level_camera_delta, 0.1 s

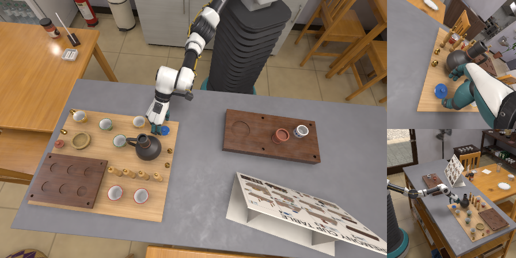R -116 716 332, 0 100 0, -43 0 -90, 58, tips 15 10 125, 24 83 126, 6 83 126, -10 41 65, -22 39 60. Base. Camera 791, 2 91 40, 100 -3 0

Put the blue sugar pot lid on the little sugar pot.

R500500501500500500501t500499500i500500500m500500500r500500500l501500500 B500500500
